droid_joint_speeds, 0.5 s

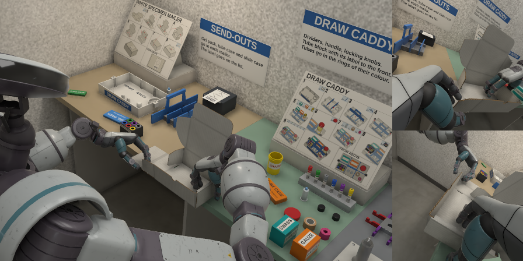R joints 79 27 -61 82 83 -74 -46, 744 -15 876, 0 -7 -100, 1 100 -7, 75, tips 21 11 153, 30 108 155, 6 105 154. L joints 24 35 0 106 80 -55 22, 657 246 894, 2 -84 -54, -100 -1 -1, 29, tips 21 -33 153, 30 -83 155, 6 -83 154. Torso joints 487. Base. Camera -224 -779 1963, 63 54 -56, 69 -72 7

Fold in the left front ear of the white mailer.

[0.00, 0.00, 0.00, 0.00, 0.00, 0.00, 0.00, 0.39, 0.000, 0.000, 0.000, 0.001, -0.004, -0.001, 0.000, 0.000, 0.000, 0.14, -0.15, -0.09, -0.03, -0.54, 0.17, 0.46, 0.75, 0.000, 0.000, 0.000, 0.000, 0.000, 0.000, 0.000, 0.000, 0.000, 0.000, 0.000, 0.000, 0.000]
